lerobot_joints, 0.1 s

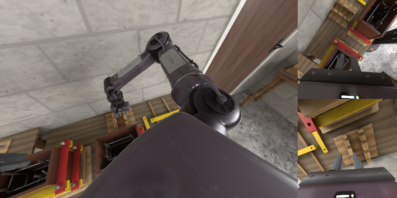R joints 94 38 -126 98 -57 -1 13, 462 -205 172, 0 0 -100, 71 70 0, 34. L joints 126 53 -120 111 -68 27 60, 460 192 408, 0 -26 -97, -100 -1 0, 21. Torso joints 839. Base. Camera 104 -57 810, 38 -46 -80, -77 -64 0
{"right_j1.pos": 94.3, "right_j2.pos": 38.2, "right_j3.pos": -125.8, "right_j4.pos": 97.7, "right_j5.pos": -56.6, "right_j6.pos": -1.4, "right_j7.pos": 13.4, "right_grip.pos": 31, "left_j1.pos": 125.7, "left_j2.pos": 53.2, "left_j3.pos": -120.3, "left_j4.pos": 111.5, "left_j5.pos": -68.2, "left_j6.pos": 26.8, "left_j7.pos": 59.7, "left_grip.pos": 19, "t1.pos": 839.4, "forward.pos": 0.0, "left.pos": 0.0, "turn_left.pos": 0.0}

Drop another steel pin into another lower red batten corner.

{"right_j1.pos": 94.5, "right_j2.pos": 38.9, "right_j3.pos": -125.9, "right_j4.pos": 98.6, "right_j5.pos": -56.5, "right_j6.pos": -1.9, "right_j7.pos": 13.4, "right_grip.pos": 31, "left_j1.pos": 126.1, "left_j2.pos": 53.4, "left_j3.pos": -120.1, "left_j4.pos": 112.4, "left_j5.pos": -68.3, "left_j6.pos": 26.6, "left_j7.pos": 60.4, "left_grip.pos": 19, "t1.pos": 839.4, "forward.pos": -10.0, "left.pos": -6.6, "turn_left.pos": -0.6}
